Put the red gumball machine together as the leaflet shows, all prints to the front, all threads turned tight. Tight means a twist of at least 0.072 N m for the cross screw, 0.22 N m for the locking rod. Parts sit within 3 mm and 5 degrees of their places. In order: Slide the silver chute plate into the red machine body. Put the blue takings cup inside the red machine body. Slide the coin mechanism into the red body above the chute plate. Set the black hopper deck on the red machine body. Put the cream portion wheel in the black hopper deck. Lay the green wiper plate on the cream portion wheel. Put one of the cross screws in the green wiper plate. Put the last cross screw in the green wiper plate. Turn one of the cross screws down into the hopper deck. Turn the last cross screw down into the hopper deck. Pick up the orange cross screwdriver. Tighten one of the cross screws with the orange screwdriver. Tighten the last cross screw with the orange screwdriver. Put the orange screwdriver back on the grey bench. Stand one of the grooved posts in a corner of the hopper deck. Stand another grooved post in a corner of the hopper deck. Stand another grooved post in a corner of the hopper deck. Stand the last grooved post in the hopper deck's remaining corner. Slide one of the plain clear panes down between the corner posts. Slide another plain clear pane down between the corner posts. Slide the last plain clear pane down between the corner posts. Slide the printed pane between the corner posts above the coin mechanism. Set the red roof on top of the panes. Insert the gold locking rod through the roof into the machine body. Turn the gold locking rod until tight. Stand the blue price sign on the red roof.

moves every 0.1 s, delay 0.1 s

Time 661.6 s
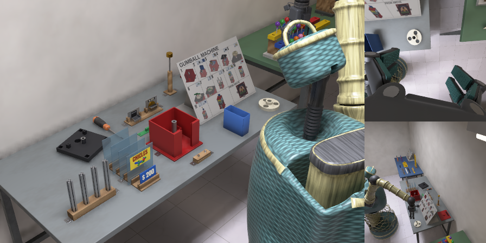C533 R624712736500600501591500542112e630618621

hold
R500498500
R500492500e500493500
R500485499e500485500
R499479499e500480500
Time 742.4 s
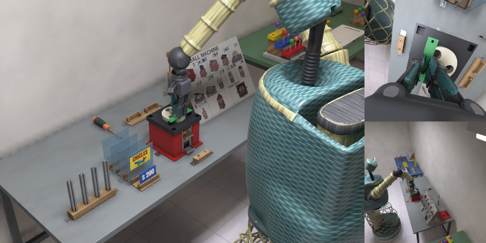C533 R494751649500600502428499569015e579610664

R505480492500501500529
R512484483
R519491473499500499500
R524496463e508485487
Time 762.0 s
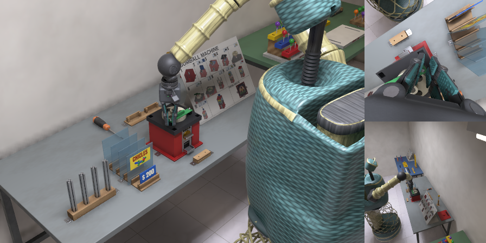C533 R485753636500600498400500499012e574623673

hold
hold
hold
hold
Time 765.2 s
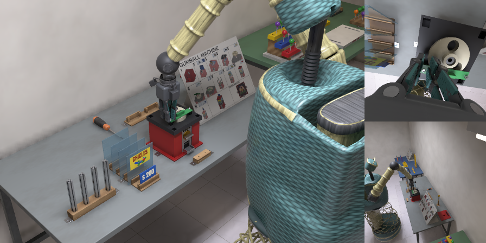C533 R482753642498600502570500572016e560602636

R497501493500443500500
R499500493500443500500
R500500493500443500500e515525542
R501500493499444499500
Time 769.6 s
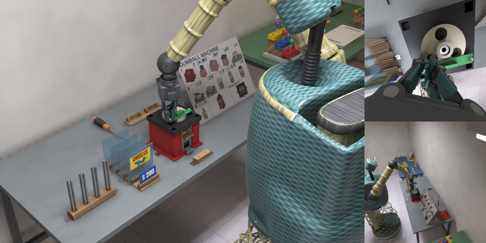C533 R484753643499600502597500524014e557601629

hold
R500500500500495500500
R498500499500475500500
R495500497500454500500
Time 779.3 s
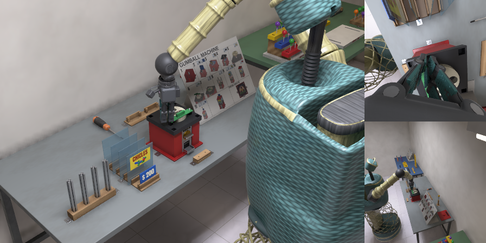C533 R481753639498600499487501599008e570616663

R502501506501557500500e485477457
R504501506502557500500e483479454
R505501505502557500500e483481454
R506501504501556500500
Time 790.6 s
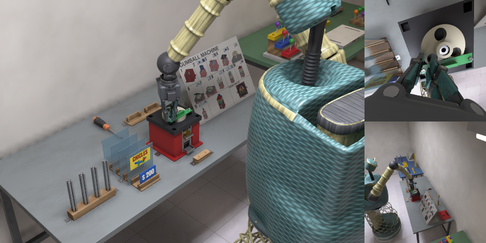C533 R484753643499600503597500523016e559602633

R495500497500454500500
R495500496500444500500e516517544
R495500495500442500500
R496500494499443500500
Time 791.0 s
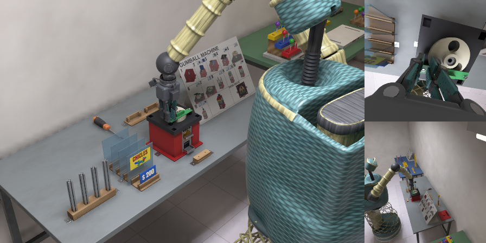C533 R482753642498600502568499573016e564606646

R497501493499443500500e514525542
R499501493500443500500e514526540
R501501494500443500500e513527537
R503501494500443500500e513527534
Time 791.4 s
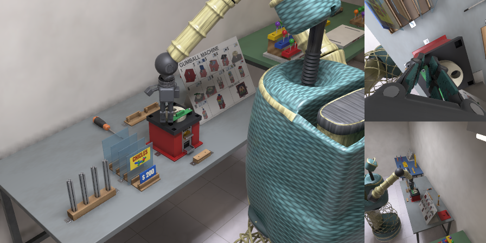C533 R481753639498600500487500599016e570617664

R504501494499443500500e512528531
R504501495499444500500e511527528
R505501497499446500500e511526526
R506501498500446500500e510526523
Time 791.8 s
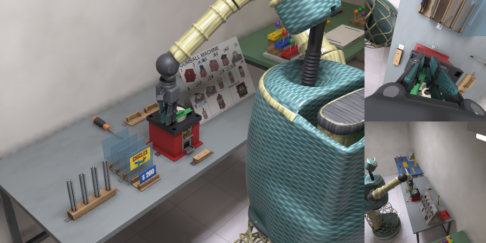C533 R483753636499600498411500545016e576631681

R506501499500446500500e509525521
R506501500499447500500e509523518
R506501501499447500500e508521516
R506501502500448500500e507521515
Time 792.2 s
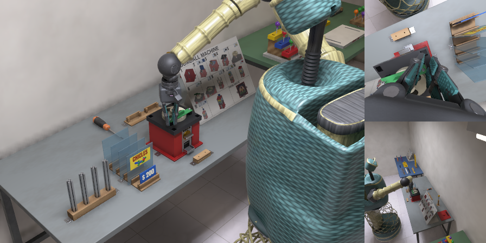C533 R485753636501600498403500475016e580639687

R505502504500448500500e507521514
R503502504500458499484e505517510
R501502502500479499500e502509505
hold
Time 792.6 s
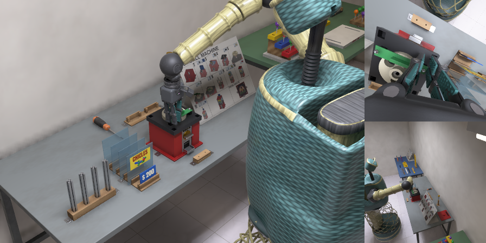C533 R488753638502600499446501416014e583647693

hold
R498502499499511500500
R497502497499531500500
R495502495500547500500e493484489
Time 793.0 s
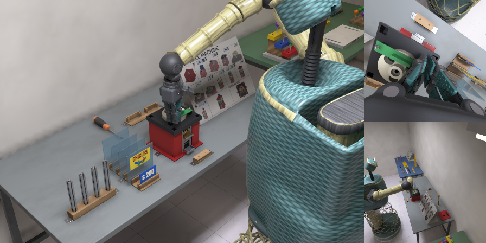C533 R488753638502600499445500417008e583647693

R494502496500553500500e492482487
R493502497500553500500e491480485
R493502498500554500500e490479483
R493502500500555500500e491478482
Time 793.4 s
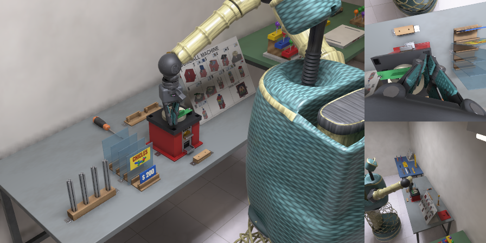C533 R485753636501600498403500476008e579639687

R493502501501555500500e490476479
R494502502501556500500e490475477
R494501504500557500500e490474475
R495501505500558501500e489473472
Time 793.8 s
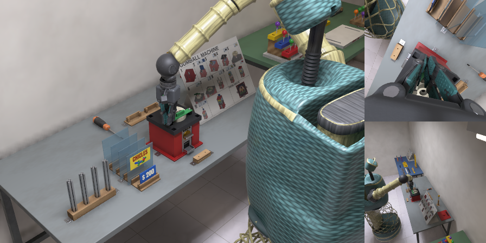C533 R483753636499600498417500555008e575629678

R497501506501558501500e488472468
R498501507501558500500e487472465
R500501507500558500500e486473462
R501501507501558500500e485473460
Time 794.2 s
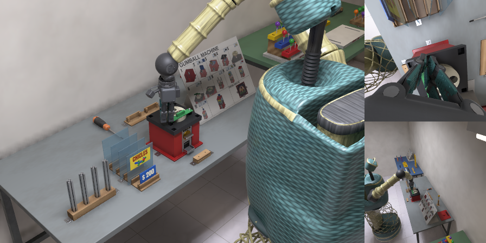C533 R481753639498600500489500599008e570617665

R503501506501557500500e484475457
R504501506501557500500e484477455
R505501505501557500500e484480454
R506501504502556500500e483483454
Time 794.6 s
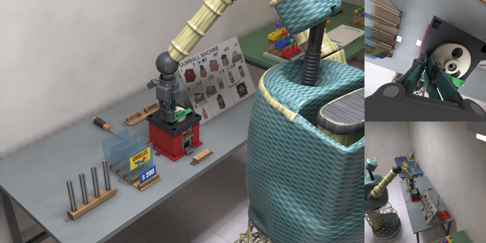C533 R482753642498600501570501571008e565607648

R504501502502537500500e488489468
R501501501501514499500e493496485
hold
hold
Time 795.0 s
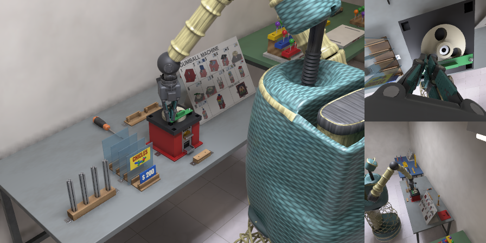C533 R484753643500600503597500524008e560602636

hold
R500501500500499500510
R500501500500499500508
hold
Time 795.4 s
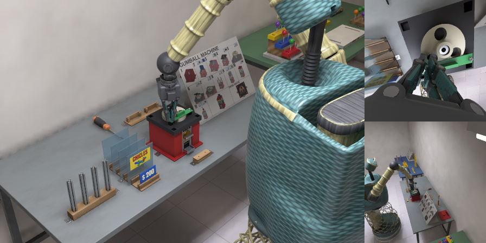C533 R484753643500600502597500523008e560602636

hold
R500501500501498500500
R498501499500480500500
R495500497500457500500
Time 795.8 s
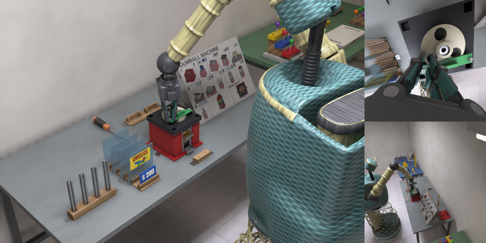C533 R484753643500600503597499524015e560602635

R494500497500445500500e515516542
R495500495499443500500e516521546
R496501494499443500500e515523544
R497501493500443500500e514525541
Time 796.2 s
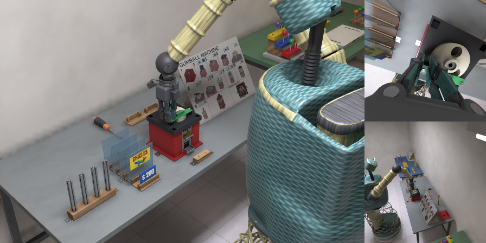C533 R482753641498600502554500584016e566609652

R499501493500443500500
R501501493499443500500
R502501493499443500500e513528535
R503501494499443501500e512529532
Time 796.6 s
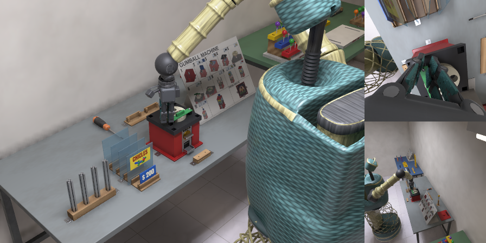C533 R481753638498600500470500595016e571620668

R504501495499444500500e512528529
R505501496500445500500e510527525
R506501497500446500500e509525522
R507501499499446500500e509524520
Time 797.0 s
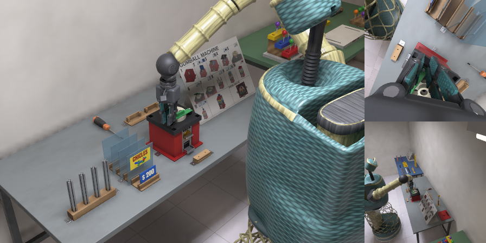C533 R483753636499600498408500539016e576632681

R506501500499446500500e509524519
R506501501500448500500e508523517
R506501503500448500500e507521514
R504502504500448499500e507520513
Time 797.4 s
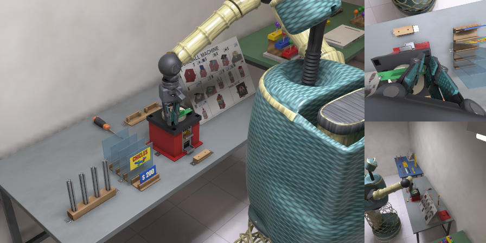C533 R486753636501600498409500459016e580642689

R503502504500455499484e505516510
R501502502499475500500
R500502500499492500500
hold
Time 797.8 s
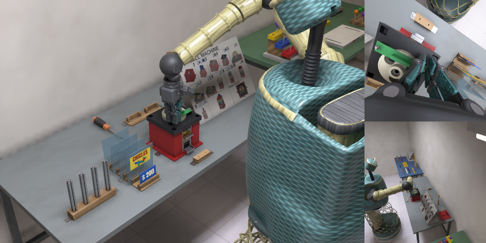C533 R488753638502600499449500414008e583648693

R499502499500507500500
R498502497500527500500e495492494
R496502495500545500500
R494501496500552500500e492483488
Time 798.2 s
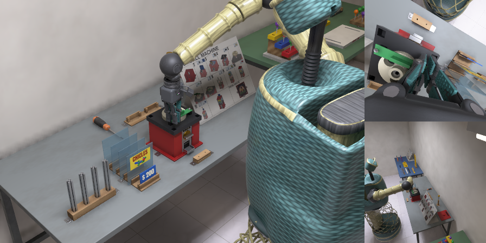C533 R487753637501600499436500423008e582647692

R494501496500553500500e492483487
R494501498500554500500e491480484
R493501499500555500500e491478482
R493501501500555500500e491477481
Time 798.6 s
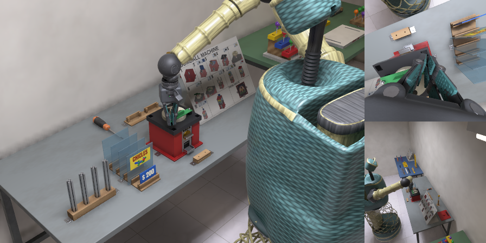C533 R485753636500600498400500492008e579638686

R494501502500555501500e491476480
R494501503500555501500e491475477
R495501505500556500500e490474474
R496501506500557500500e489473471
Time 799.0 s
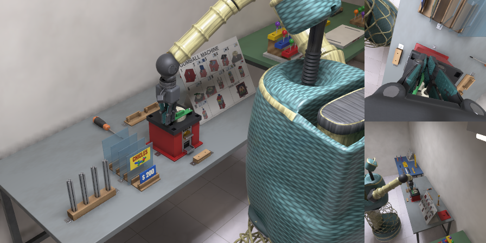C533 R482753637498600499428500569008e575628677

R498501506500558501500e488472468
R499501507501558501500e488472465
R501501507501557500500
R502501506501557500500
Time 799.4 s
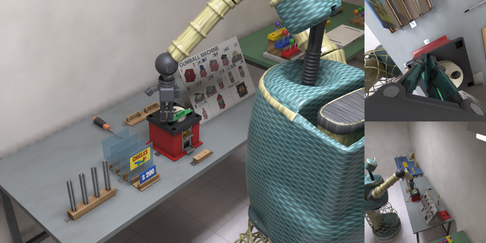C533 R481753640498600500507500600008e570616664

R504501506501557500500e485476456
R505501505501557500500e485479456
R506501504501557500500e484481455
R505501502502542500500e487487465
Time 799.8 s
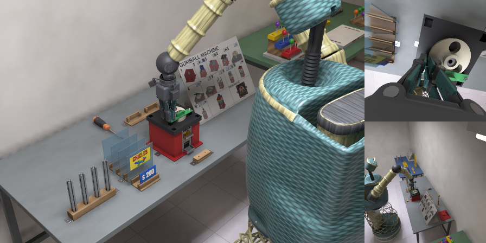C533 R483753643498600501587501549008e562604642

R502501501502518499500e493494482
R500501500500504500500
R500501500
R500501500500499500510
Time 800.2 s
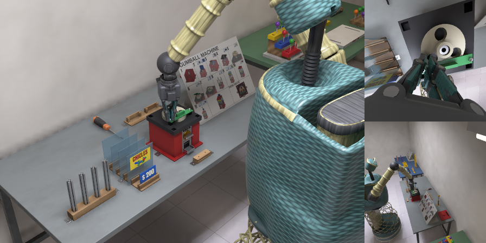C533 R484753643499600503597500523008e561603638

R500501500501499500509
R500500500
R501494500
R502486501
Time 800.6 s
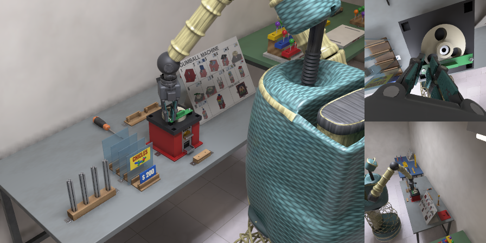C533 R484753643499600503597500523016e561603637

R502484502500497500500
R502489502500493500500
R503494504499484499503
R505497506499471499500
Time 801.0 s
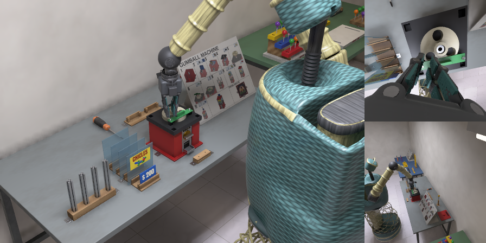C533 R485747644499600503596500528017e565600638

R508498508499460500500e523512540
R511499510499451499500e527517548
R512500512499447499500e529521550
R513501513499446499500e529524548
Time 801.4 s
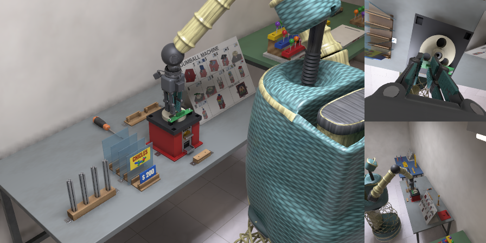C533 R488746647499600501565500576020e575605654

R513500512500446499500e528526544
R513500512500446499500e527526540
R513500513500446499500e525526535
R513500513500446499500e524525531
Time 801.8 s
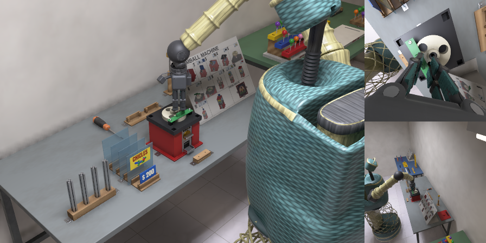C533 R494746653500600500487500599020e588616674

R513500512500446499500e523524527
R512501511501448499500e521523524
R511501511501450499500e519522521
R510501510501453499500e518520518
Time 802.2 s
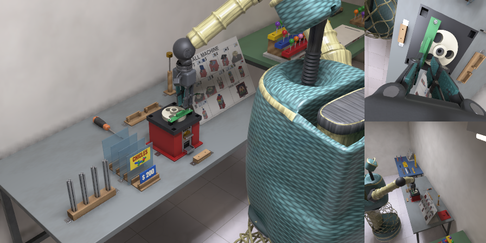C533 R500746658500600501418500558020e598627687

R508502508501461499500e514516513
R505503505500474500500
R502506502500486500500
R502510501
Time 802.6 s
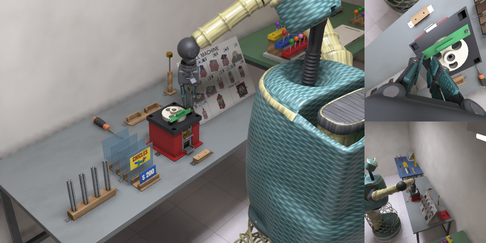C533 R503747662500600503400500504020e605634693

R502510501500499500500
R501508501
R500507500
R500506499
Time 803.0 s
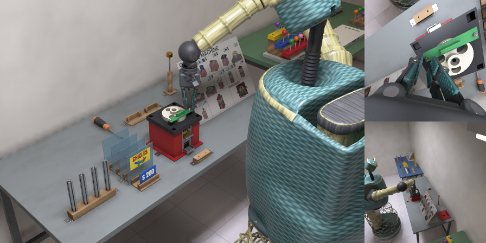C533 R504751663500600503400500498020e604636694

R500504499500500500480
hold
hold
hold
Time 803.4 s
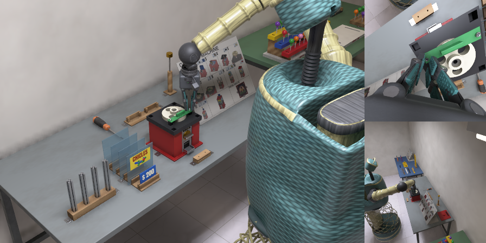C533 R504753663500600503400500498008e604636694

hold
hold
hold
hold
R502501499501522500500e497494496
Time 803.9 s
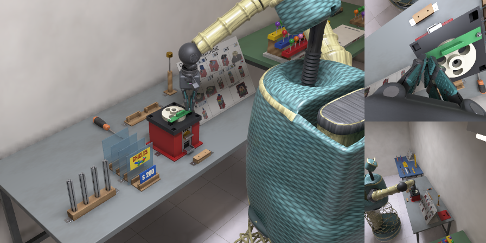C533 R504753663500600503400500498008e604636694

R505501499501544500500
R506501498500551500500e494480487
R505500497500552500500e493480485
R504500495500553499500e490479483
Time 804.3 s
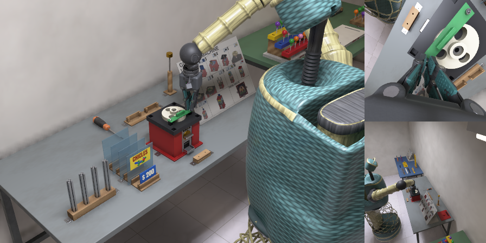C533 R506753662501600502413499549008e602631691

R504500494500554499500e488477480
R502500494500554500500e487476478
R501500493501554500500e485476476
R500500493500554500500e483476474
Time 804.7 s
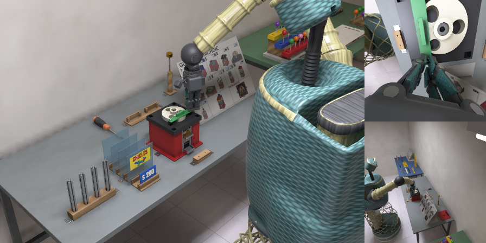C533 R507753660502600501476500597008e598621682

R498500493500554500500e482476472
R497500494500554499500e480477469
R496500494500554500500e479478467
R495500495501554500500e478479465
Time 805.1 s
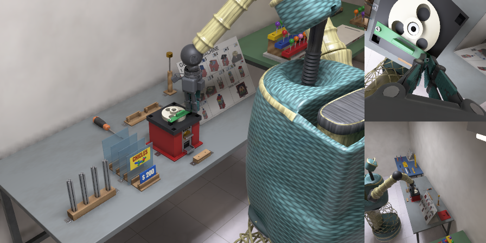C533 R507753657502600498564500577008e588608666

R494500497500553500500
R496500498500535500500
R498500500500513500500
hold
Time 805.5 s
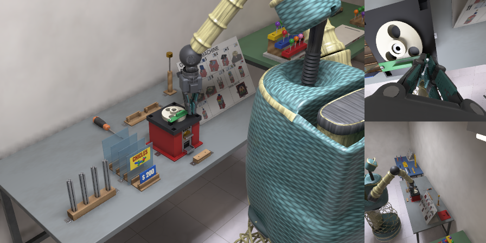C533 R505753656500600498597500526008e582603656

R500500500
R500500499500500500510
R500500499500500500508
hold
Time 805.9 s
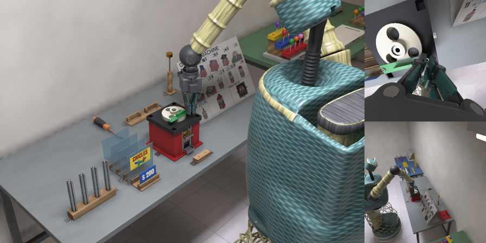C533 R505753656500600498597500523009e581602656

hold
R500500500500498499500
R502500501500480499500
R505500502500457500500e520515531
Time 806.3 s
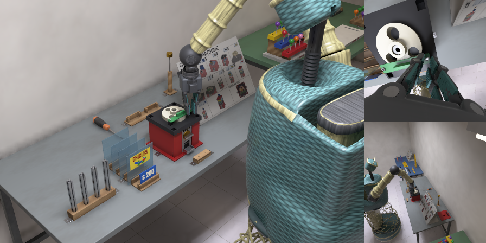C533 R505753656501600498597500525016e581602656

R506499504500446500500e525521539
R505499506500443500500
R503500506500443500500
R501501505500443500500e520527533
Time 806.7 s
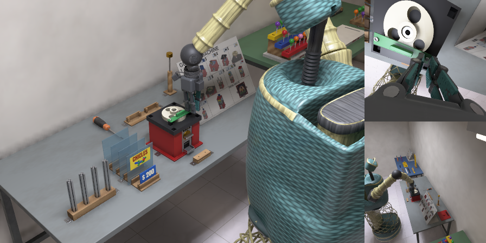C533 R507752657502600499554500584016e591610670

R500500506500444500500e518528531
R500500508500446499500e515526526
R498500506500446499500e513525523
R496500504500446500500e511524520
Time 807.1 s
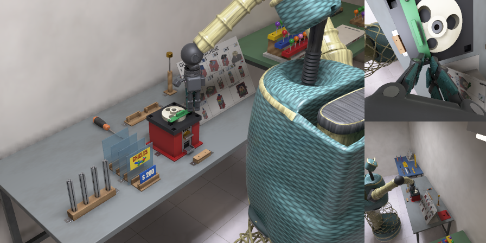C533 R507753660502600501472499596016e599622683

R495500504500446500500e509522517
R495501504500447500500e507521516
R494501503500448500500e505520514
R493500501500449500500e505520513
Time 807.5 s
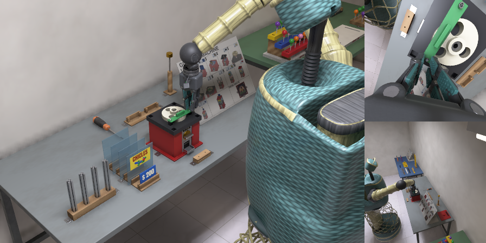C533 R505753662501600503406500535016e603634693

R494500499500449499500e504520512
R494500499500448499500e503518510
R494500498499448500500e503517509
R495501496499448500500e502517509
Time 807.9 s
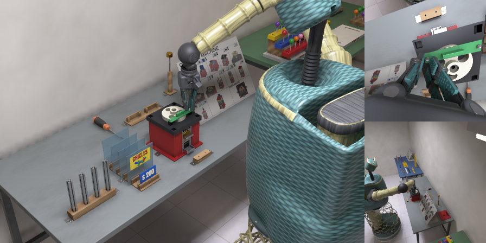C533 R503753663499600503406501467016e604641697

R495501495500450500484e501517508
R497502496500466500500
R499501499500487500500
hold
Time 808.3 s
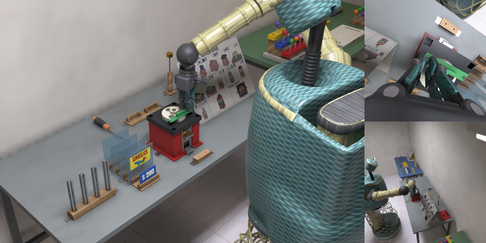C533 R501753661498600502448500415008e605647700

R500501500500502500500
R502501501500518500500
R503500503500539500500e499488495
R505500503501550500500
